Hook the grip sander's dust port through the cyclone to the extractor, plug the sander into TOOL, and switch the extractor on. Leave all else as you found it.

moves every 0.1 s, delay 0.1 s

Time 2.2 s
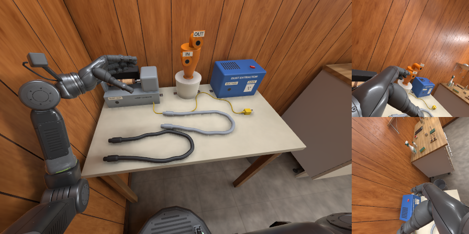C548 R603507345466526590588543520096t515488623i521606624m504606625r487607622l472604602e633537253 L466553343591537518505534406096t515512623i521394624m504394625r487393622l472396602e416612273 E491546

L502486488503495506500
L497492495502498504500
L494497499
hold
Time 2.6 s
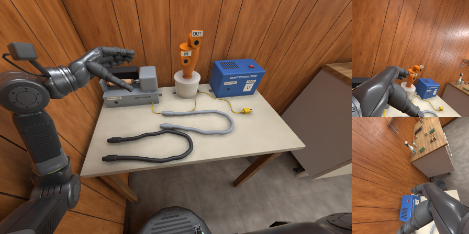C548 R603507345466526590588544520096t515488623i521606624m504606625r487607622l472604602e631536253 L467548339587543524507538408096t515512623i521394624m504394625r487393622l472396602e412609275 E491546

L493500501500499500500
hold
hold
B500500502
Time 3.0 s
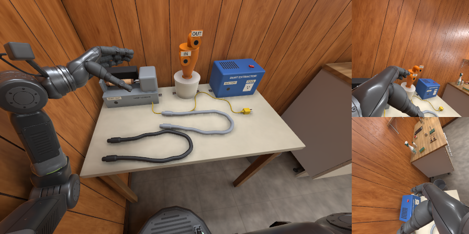C548 R602507345466526590588544520096t515488623i521606624m504606625r487607622l472604602e631536253 L466548338587543525507538408096t515512623i521394624m504394625r487393622l472396602e412610275 E491546

B501493510
B503482526
B505469544
B506458558
